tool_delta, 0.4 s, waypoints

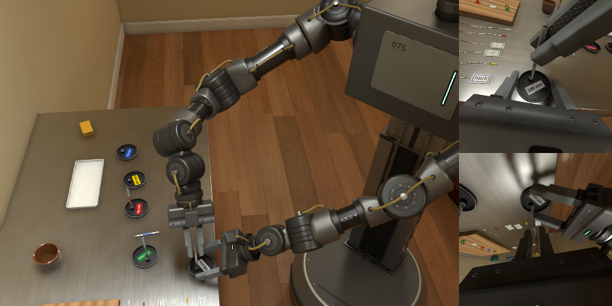R -91 995 645, 10 81 -58, 99 0 17, 16. L -77 1061 650, -86 51 1, 1 0 100, 66. Camera 1961, 0 71 70, 100 1 0

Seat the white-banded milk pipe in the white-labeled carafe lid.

R500499500500500500484 L500500500500500500492
